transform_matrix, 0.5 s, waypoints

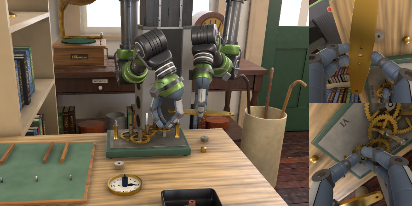R 430 -211 74, -5 -4 -100, -77 -64 6, 3, tips 0 -10 145, 12 10 147, -12 10 146. L 398 -79 88, -2 2 -100, 88 -47 -3, 32, tips 0 25 145, 12 -24 146, -12 -24 146. Base. Camera 1266 -558 441, -89 33 -32, 34 94 2
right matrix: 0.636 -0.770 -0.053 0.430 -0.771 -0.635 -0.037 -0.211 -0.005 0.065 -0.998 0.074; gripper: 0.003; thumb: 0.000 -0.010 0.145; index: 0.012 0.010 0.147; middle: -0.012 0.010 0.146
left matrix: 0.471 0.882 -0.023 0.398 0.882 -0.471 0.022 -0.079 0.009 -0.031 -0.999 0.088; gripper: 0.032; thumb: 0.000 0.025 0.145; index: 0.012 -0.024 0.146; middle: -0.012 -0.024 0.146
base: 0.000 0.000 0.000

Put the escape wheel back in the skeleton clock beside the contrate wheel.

right matrix: 0.636 -0.770 -0.054 0.430 -0.772 -0.635 -0.037 -0.211 -0.006 0.065 -0.998 0.073; gripper: 0.015; thumb: 0.000 -0.017 0.146; index: 0.012 0.015 0.146; middle: -0.012 0.016 0.146
left matrix: 0.471 0.882 -0.023 0.398 0.882 -0.471 0.023 -0.079 0.009 -0.031 -0.999 0.089; gripper: 0.017; thumb: 0.000 0.006 0.139; index: 0.012 -0.009 0.141; middle: -0.012 -0.010 0.142
